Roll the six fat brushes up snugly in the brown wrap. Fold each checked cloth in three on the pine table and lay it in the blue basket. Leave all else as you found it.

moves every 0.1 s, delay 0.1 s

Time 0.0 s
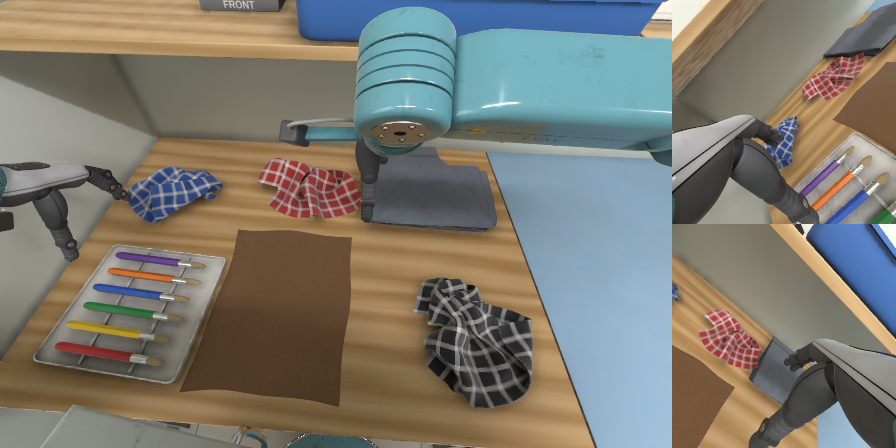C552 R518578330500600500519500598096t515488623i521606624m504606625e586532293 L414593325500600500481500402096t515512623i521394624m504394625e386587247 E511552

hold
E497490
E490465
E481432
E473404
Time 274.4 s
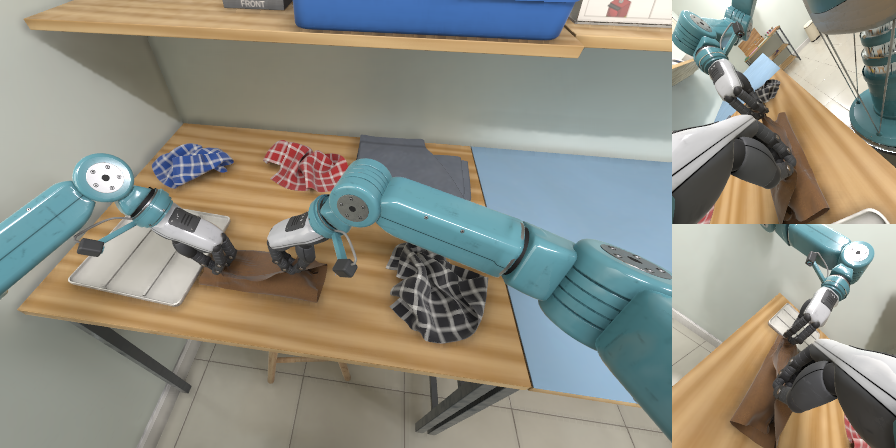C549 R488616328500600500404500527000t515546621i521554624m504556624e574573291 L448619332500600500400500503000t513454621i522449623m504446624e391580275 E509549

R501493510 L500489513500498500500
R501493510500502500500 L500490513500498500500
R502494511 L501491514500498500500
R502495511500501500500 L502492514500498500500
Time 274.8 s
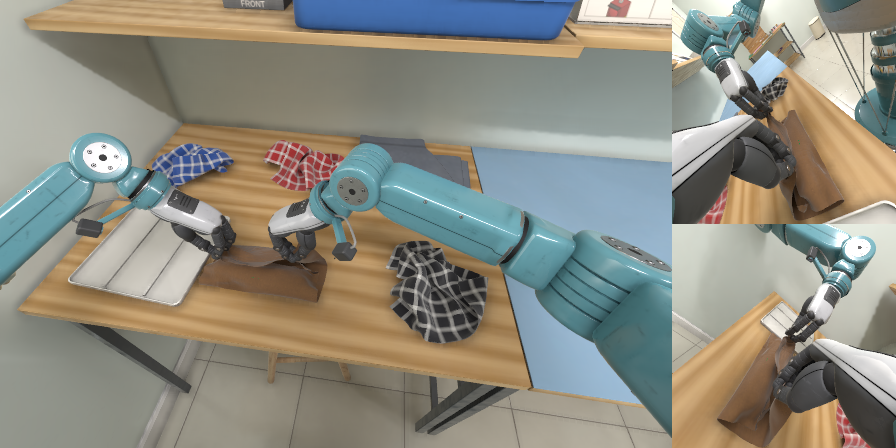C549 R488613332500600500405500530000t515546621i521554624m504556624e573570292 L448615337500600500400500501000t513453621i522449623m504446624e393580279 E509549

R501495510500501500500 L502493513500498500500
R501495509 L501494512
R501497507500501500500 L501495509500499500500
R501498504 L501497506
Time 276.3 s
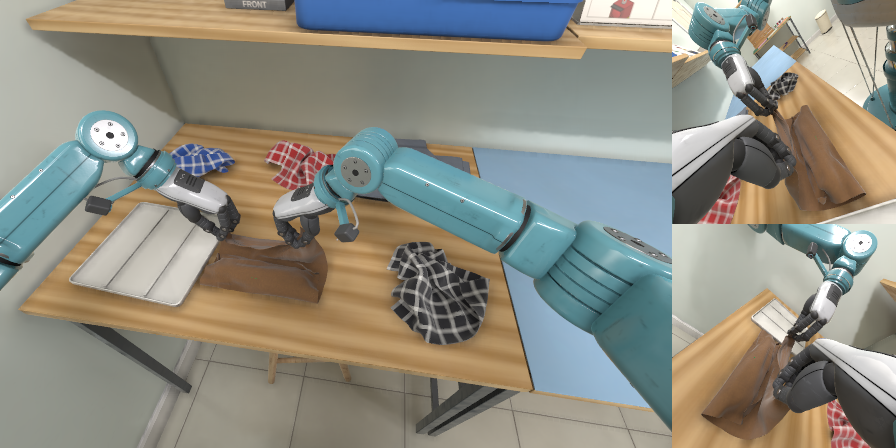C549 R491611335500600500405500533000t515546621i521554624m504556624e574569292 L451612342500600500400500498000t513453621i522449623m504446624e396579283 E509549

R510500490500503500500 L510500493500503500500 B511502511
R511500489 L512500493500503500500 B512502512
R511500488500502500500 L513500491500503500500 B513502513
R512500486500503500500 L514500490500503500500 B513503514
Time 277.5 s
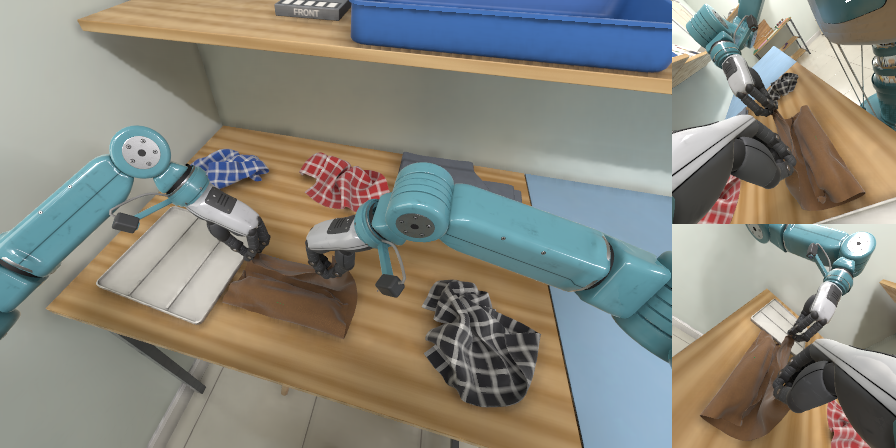C549 R505611318500600500410500544000t515546621i521554624m504556624e594573284 L467612330500600500401500512000t513453621i522449623m504446624e400583284 E509549

R506500491 L506500494 B508501508
R504500493500501499500 L505500495500501500500 B506501506
R503500497 L504500497 B504501504
L501500499500501500500
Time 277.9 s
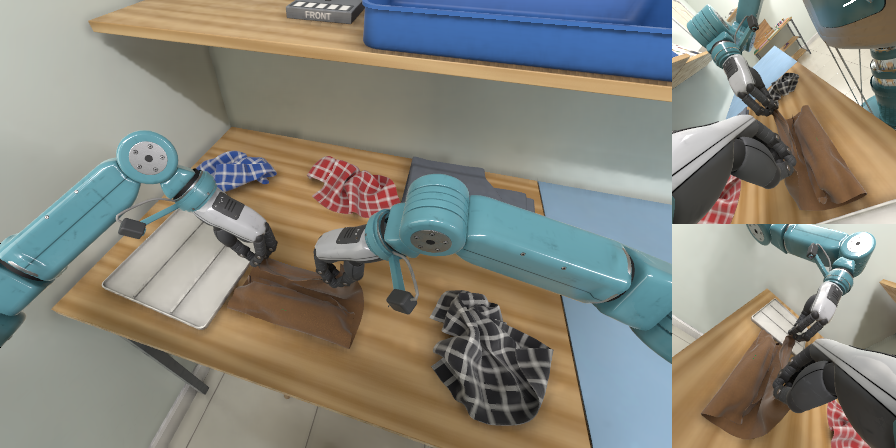C549 R507611316501600500411501546000t515546621i521554624m504556624e596573283 L469612328500600500401500513000t513453621i522449623m504446624e400584284 E509549

hold
hold
hold
L500500500
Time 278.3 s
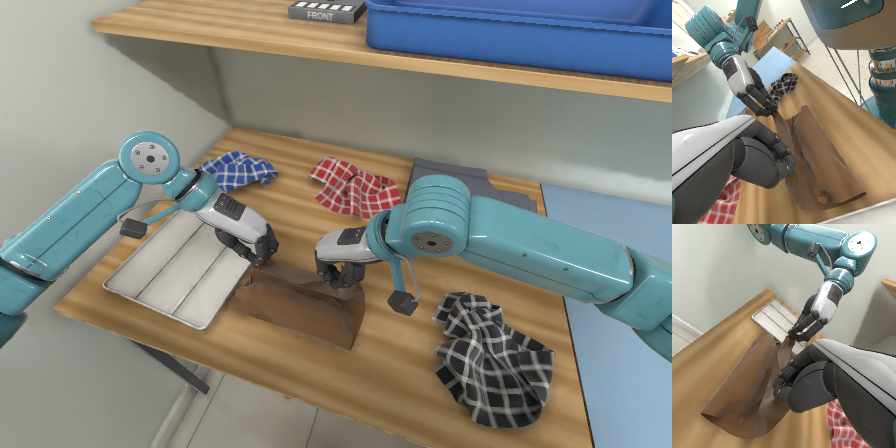C549 R507611316501600500411501546000t515546621i521554624m504556624e597573283 L469612328500600500401500514000t513453621i522449623m504446624e401584284 E509549

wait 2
R501500502 L500500503
R502500505500501500500 L501500506500499500500
R504501510 L501500510500498500500
R506501513500502500500 L501500514500498500500
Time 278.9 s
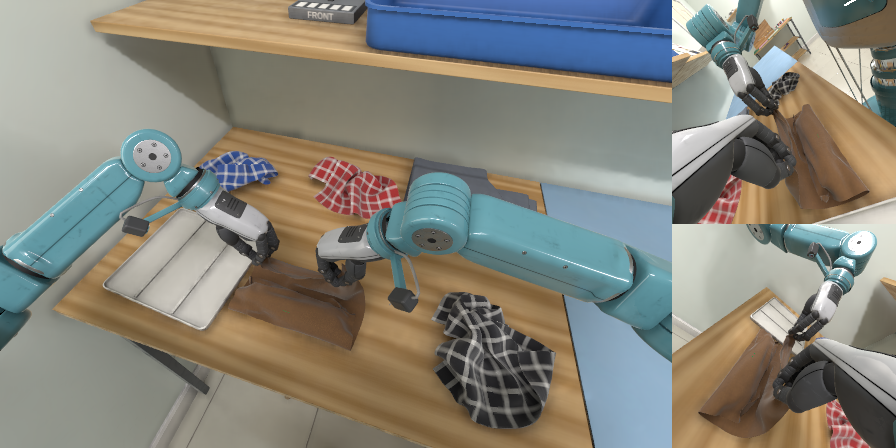C549 R509611319501600500412501547000t515546621i521554624m504556624e597573283 L469612331500600500401500512000t513453621i522449623m504446624e402584285 E509549

R507501516500502501500 L502500517500498500500
R507502518500502501500 L503500519500497500500
R507504518500502500500 L503502519
R506505517501502500500 L503504518
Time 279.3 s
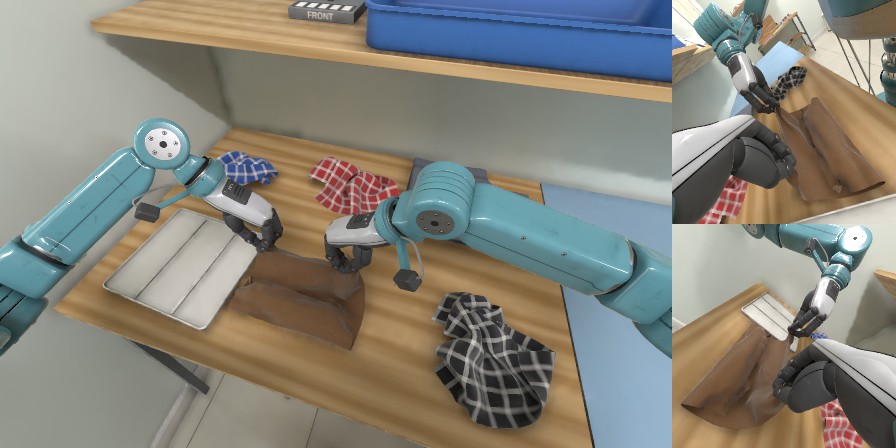C549 R511612326500600500413500550000t515546621i521554624m504556624e597573283 L471612339500600500400500509000t513453621i522449623m504446624e406583289 E509549

R505507517 L504507517501499500500
R505509516 L505509516
R505510516 L505509516
R505510516 L505510516
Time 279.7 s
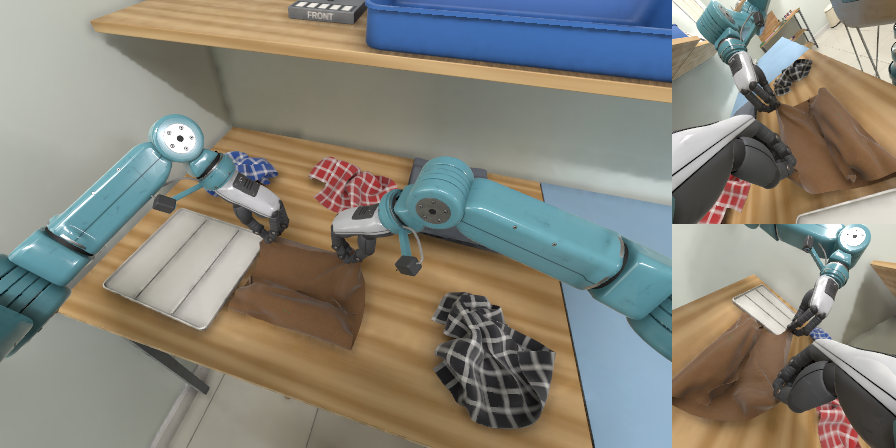C549 R514616333500600500413500550000t515546621i521554624m504556624e596573283 L473616346500600500400500508000t513453621i522449623m504446624e411583293 E509549

R505511516 L505511516
R505511515 L505511516
R505512514 L504512515500500500500
R505514513 L504513513
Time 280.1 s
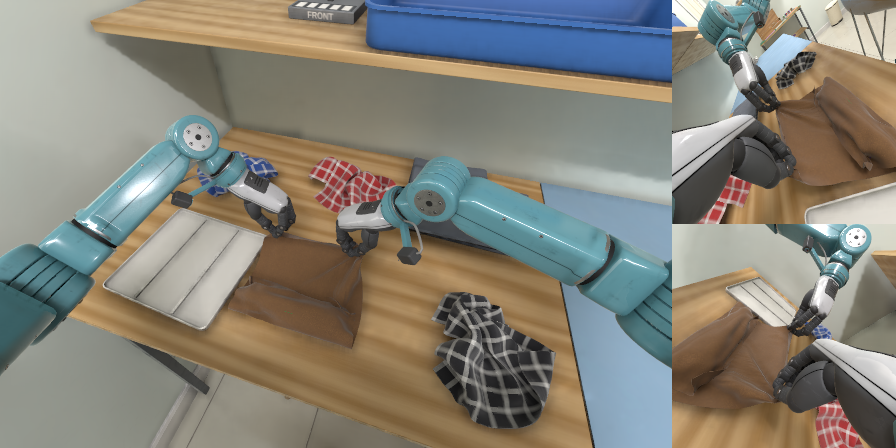C549 R516621339500600500413500550000t515546621i521554624m504556624e594574284 L475621352500600500400500508000t513453621i522449623m504446624e417583296 E509549

R504515513 L504514513
R504515513 L504514513
R504514512 L504515512
R504515511 L504516511
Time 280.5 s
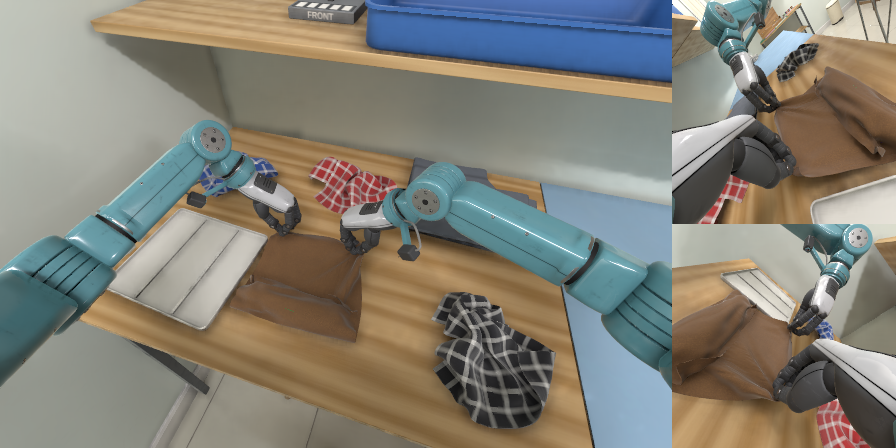C549 R517628345500600500413500550000t515546621i521554624m504556624e591576284 L476628358500600500400500508000t513453621i522449623m504446624e422583299 E509549

R503514510 L503514510
R502513508 L503513508
R502510506 L502510506
R501507504 L501506504
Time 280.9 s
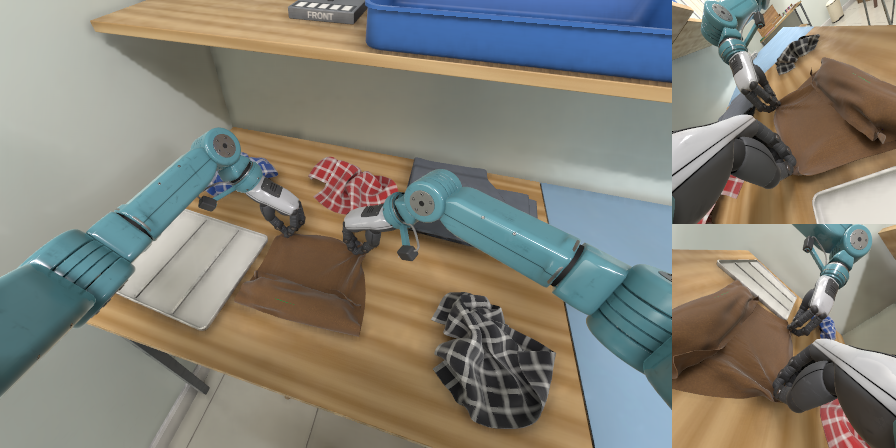C549 R518632348500600500413500550000t515546621i521554624m504556624e588578284 L477632360500600500400500508000t513453621i522449623m504446624e427583301 E509549

L500503502
hold
hold
hold
hold
